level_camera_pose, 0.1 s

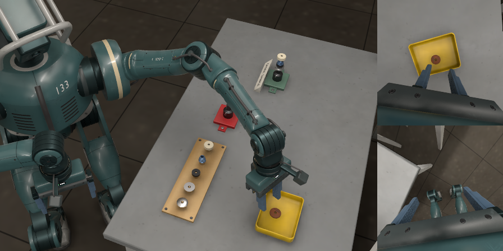R -292 956 581, 0 100 0, -92 0 -38, 110. L 209 978 597, 14 98 -13, -77 3 -64, 42. Base. Camera 1046, 0 76 65, 100 0 0
R427739395500600500408500462110 L552745399514598487423503436042 B500500500

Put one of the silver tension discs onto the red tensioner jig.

L542743400510599488412504453042
